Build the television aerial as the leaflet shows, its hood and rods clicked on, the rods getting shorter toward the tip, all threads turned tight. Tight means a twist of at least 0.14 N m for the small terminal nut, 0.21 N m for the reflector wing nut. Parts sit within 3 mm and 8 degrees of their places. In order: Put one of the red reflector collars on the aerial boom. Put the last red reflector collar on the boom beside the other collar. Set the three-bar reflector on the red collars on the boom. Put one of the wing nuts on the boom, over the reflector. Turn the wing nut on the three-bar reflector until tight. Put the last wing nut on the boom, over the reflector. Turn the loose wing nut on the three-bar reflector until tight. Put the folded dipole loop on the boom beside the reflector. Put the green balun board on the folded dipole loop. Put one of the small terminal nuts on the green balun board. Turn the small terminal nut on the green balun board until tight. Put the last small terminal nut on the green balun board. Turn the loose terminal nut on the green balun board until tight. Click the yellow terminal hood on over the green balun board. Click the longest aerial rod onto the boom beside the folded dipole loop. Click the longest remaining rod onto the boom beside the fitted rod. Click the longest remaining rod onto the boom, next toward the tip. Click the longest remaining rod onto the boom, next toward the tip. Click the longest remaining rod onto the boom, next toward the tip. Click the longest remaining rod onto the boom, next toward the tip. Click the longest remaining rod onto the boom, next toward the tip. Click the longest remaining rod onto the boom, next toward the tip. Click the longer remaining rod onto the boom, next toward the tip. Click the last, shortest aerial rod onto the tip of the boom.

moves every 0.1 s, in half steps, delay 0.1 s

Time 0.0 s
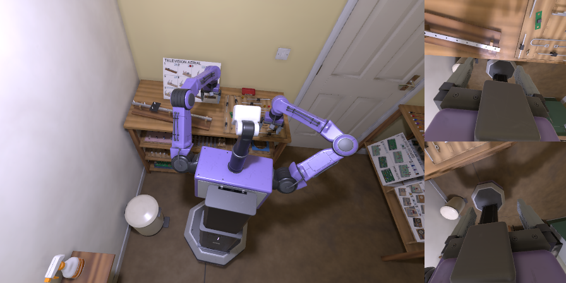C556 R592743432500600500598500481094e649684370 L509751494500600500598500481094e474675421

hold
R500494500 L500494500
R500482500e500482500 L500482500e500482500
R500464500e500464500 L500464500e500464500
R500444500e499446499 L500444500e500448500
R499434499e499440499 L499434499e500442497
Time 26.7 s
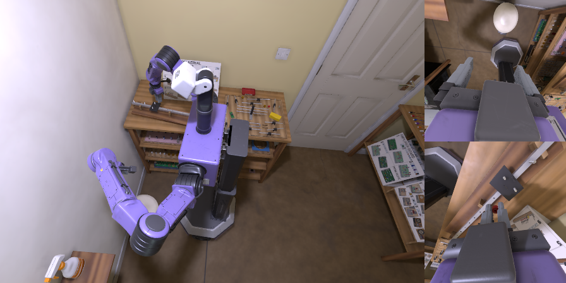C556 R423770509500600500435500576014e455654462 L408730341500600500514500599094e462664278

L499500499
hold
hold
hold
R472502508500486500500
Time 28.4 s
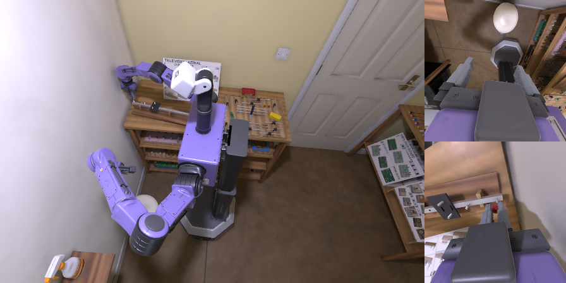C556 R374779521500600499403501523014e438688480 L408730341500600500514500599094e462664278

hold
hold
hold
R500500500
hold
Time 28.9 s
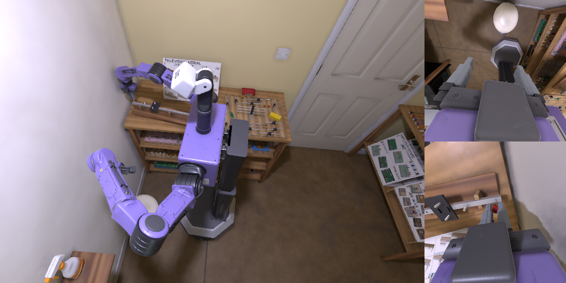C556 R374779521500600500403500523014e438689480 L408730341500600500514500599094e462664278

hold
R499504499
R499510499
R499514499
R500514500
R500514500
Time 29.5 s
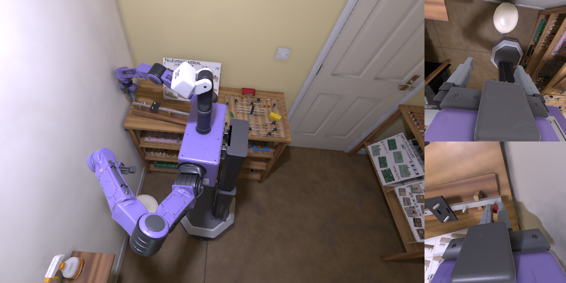C556 R374781521500600500403500523014e437690480 L408730341500600500514500599094e462664278

R500516500
R500518500
R500522500
R500524500
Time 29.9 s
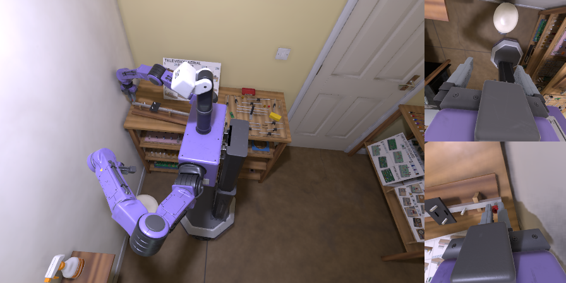C556 R374783521500600500403500523014e437692480 L408730341500600500514500599094e462664278

R500524500
R500526500
R500524500
R500520500
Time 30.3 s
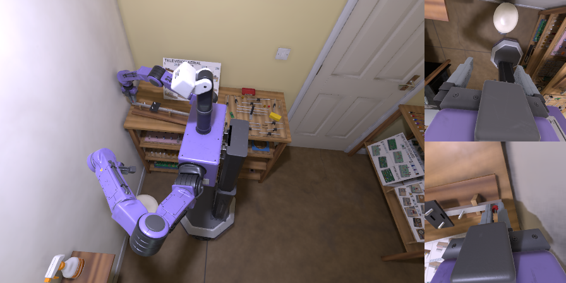C556 R374787521500600500403500523014e437694480 L408730341500600500514500599094e462664278

R500516500
R500510500
hold
hold
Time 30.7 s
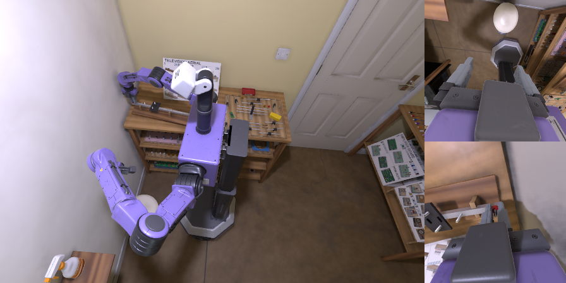C556 R374790521500600500403500523014e436696481 L408730341500600500514500599094e462664278

hold
R500502500500500500511
hold
hold
hold
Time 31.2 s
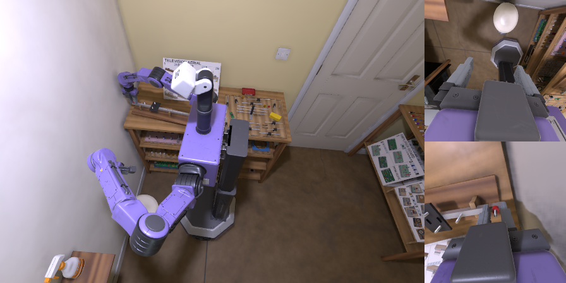C556 R374790521500600500403500523025e436696481 L408730341500600500514500599094e462664278

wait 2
R500474500
R500446500
R500410500
R501392499e514432486
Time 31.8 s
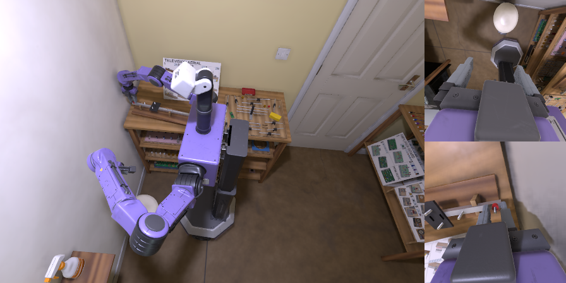C556 R373784521500600500403500523025e437692480 L408730341500600500514500599094e462664278

R501390499e514436486
R501404499
R501434501
hold
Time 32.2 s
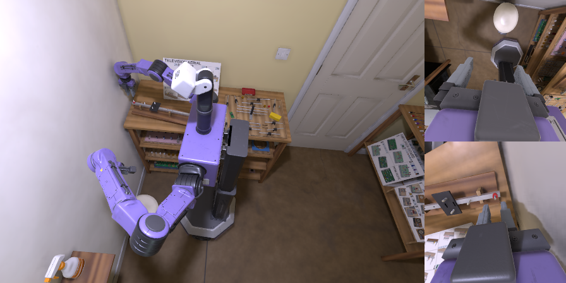C556 R374769521499600500403499523025e439684478 L408730341500600500514500599094e462664278

hold
R500496500
hold
hold
hold
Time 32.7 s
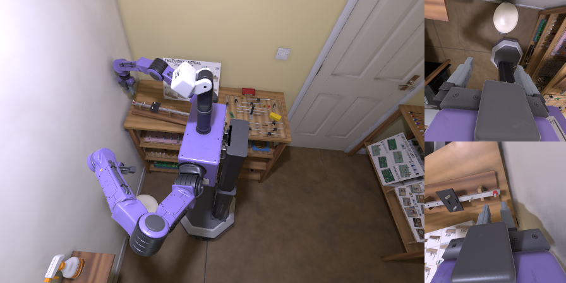C556 R374766521500600500403500523025e440682478 L408730341500600500514500599094e462664278

B500500499
B500500490
B500500473
R503502503 L500500503 B500500454
R504502507 B500500441
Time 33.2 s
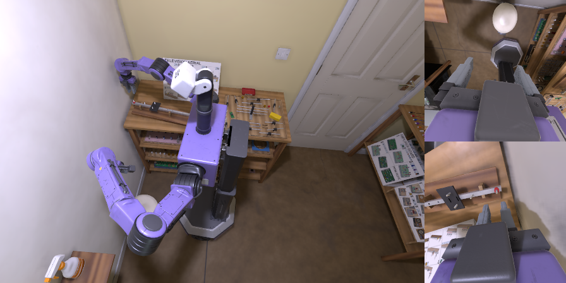C556 R380766527500600500404500527025e446682483 L406730346500600501519499598094e455664281

B500500435
L501498504 B500500435
B500500443
B500500458
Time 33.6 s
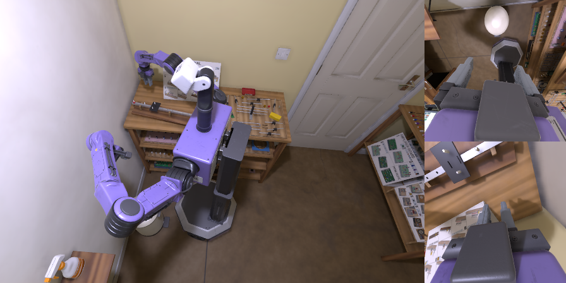C556 R404767547500600500409500542025e460682491 L400730364500600500534500594094e440664291

R499498496 B500500478
L499502496
R496498496
hold
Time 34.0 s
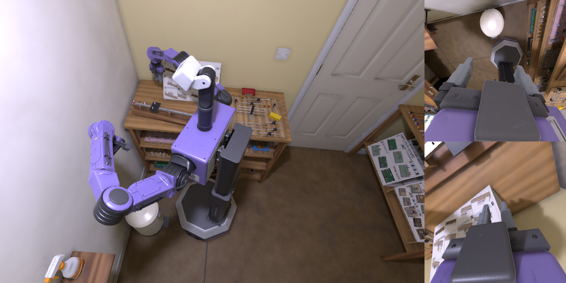C556 R418767555500600500413500550025e468682495 L399730373500600500542500591094e432663297

R499500499 L500500497
hold
hold
hold
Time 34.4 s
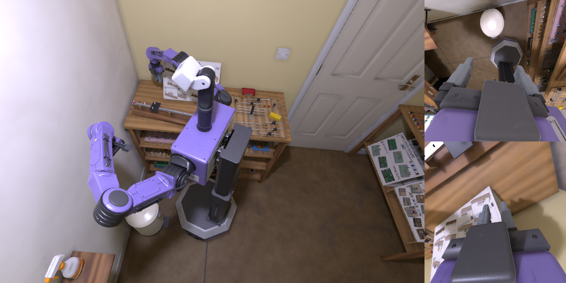C556 R417766555500600500413500549025e468682495 L398730372500600500542500591094e432664296

R504500499
R528500498500504500500
R559502495500510500500
R603502492500518500500
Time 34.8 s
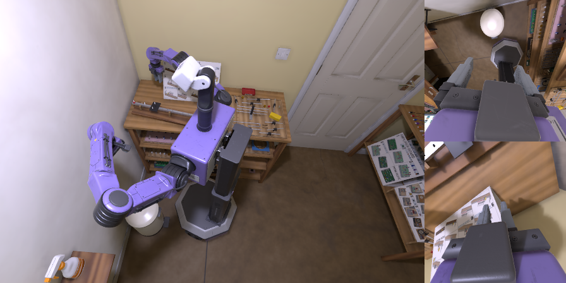C556 R417767554500600500413500550025e468681495 L398730372500600500542500591094e432664296

R639504488500524500500
R661504486500528500500e553414482
R673506486499530499500e557422484
R676506486499532499500e558432488
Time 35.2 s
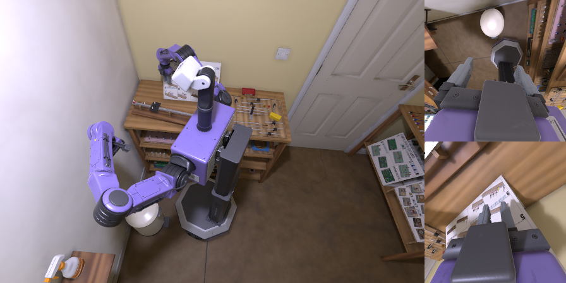C556 R439767553499600500420499561025e477666492 L398730372500600500542500591094e432664296

R677506485499532499500e564440494
R677506485499532499500e565448498
R677508485499532499500
R677508485499530499500
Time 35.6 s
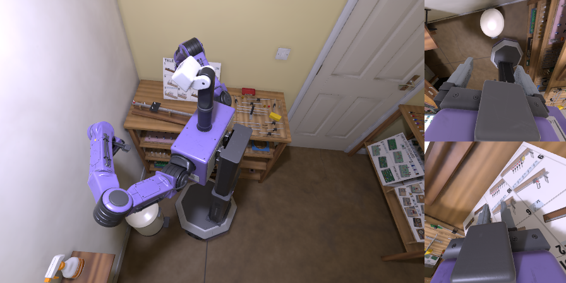C556 R467768551499600500432500573025e487656491 L398730372501600500542500591094e432664296

R677508485499530499500
R677508485499530499500e571474510
R676508486500532497500
R676506486501532499500
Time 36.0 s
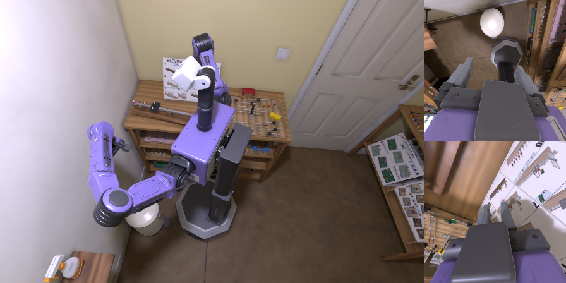C556 R491769549499600500443500582025e496652493 L398730372501600500542500591094e432664296

R676506486501532499500
R676508486500530500500e577496520
R677514485499530499500e562506526
R677518487499530499500e546518533
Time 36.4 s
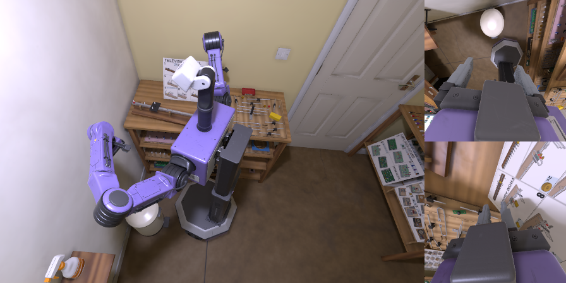C556 R522770547499600500460499592025e511650496 L398730372500600500542500591094e432664296

R677522487500532497500e540528542
R676526489500532497500e539538549
R674528487500532497500e549546553
R676532486500530497500e554556556
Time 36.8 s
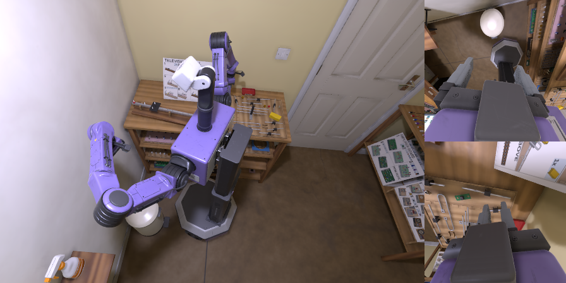C556 R545774545499600500474500597025e517654501 L398730372500600500542500591094e432664296

R677534487501530499500e558566558
R676536489501530499500e564576558
R674538487501530499503e566588556
R674538487500530497500e566600553
